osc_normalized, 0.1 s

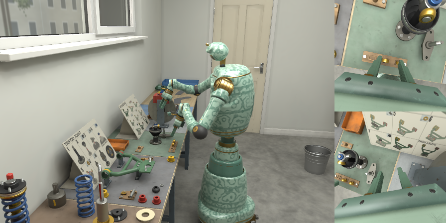R 528 -177 215, 43 23 -87, 47 -88 0, 40. L 397 113 102, 39 -2 -92, -4 -100 1, 46. Base. Camera 179 1991 838, 13 -95 -29, -99 -14 0

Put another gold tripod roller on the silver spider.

[0.000, 0.000, 0.000, 0.000, 0.000, 0.000, 0.27, -0.026, 0.014, -0.070, -0.003, 0.004, 0.000, 0.17, 0.000, 0.000, 0.000]
